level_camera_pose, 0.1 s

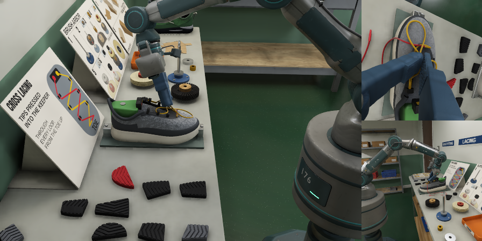R -29 537 932, 32 87 -38, -9 -37 -93, 1. Base. Camera 1502, 1 54 84, 100 -2 0
R493634483532587462491463407001 B500500500

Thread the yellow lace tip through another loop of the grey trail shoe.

R492634482524591466486469406000
